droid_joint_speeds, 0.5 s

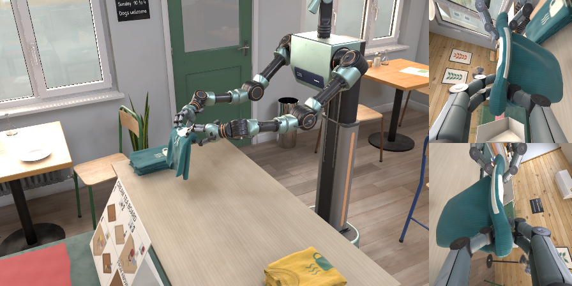R joints 44 -2 53 58 -46 -50, 804 -64 305, 72 64 -26, 34 0 94, 3, tips 0 -8 142, 12 12 146, -12 11 145. L joints 45 -3 53 57 -46 -50, 804 57 306, 72 -64 -26, -34 0 -94, 4, tips 0 8 142, 12 -13 146, -12 -13 146. Torso joints 794. Base. Camera 1369 1544 1035, -38 -82 -43, -90 43 -4

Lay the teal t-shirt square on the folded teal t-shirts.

[-0.01, 0.00, 0.02, -0.01, 0.00, 0.01, 1.00, 0.000, 0.000, 0.000, 0.000, 0.000, 0.000, 0.000, 0.000, 0.000, -0.01, 0.00, 0.02, -0.01, 0.00, 0.01, 1.00, 0.000, 0.000, 0.000, 0.000, 0.000, 0.000, 0.000, 0.000, 0.000, 0.000, 0.114, -0.270, 0.001]
